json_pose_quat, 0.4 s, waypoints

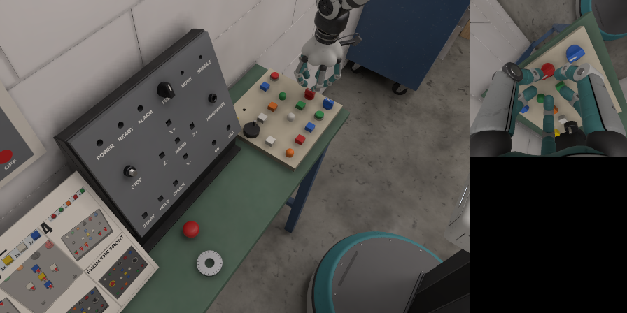R 587 -119 68, 0 0 -100, 1 100 0, 37, tips 0 -27 147, 26 -8 146, 16 22 146, -16 22 146, -26 -9 147. Base. Camera 341 665 831, 30 -47 -83, -82 -58 4
{"arm": {"position": [0.587, -0.119, 0.068], "rotation": [0.001, -0.007, -1.000, 0.000], "gripper": 0.037, "thumb": [0.000, -0.027, 0.147], "index": [0.026, -0.008, 0.146], "middle": [0.016, 0.022, 0.146], "ring": [-0.016, 0.022, 0.146], "little": [-0.026, -0.009, 0.147]}, "base": [0.000, 0.000, 0.000]}

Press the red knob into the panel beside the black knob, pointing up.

{"arm": {"position": [0.586, -0.118, 0.046], "gripper": 0.038, "index": [0.026, -0.009, 0.146], "middle": [0.015, 0.021, 0.146], "ring": [-0.016, 0.021, 0.146], "little": [-0.027, -0.009, 0.147]}, "base": [0.000, 0.000, 0.001]}
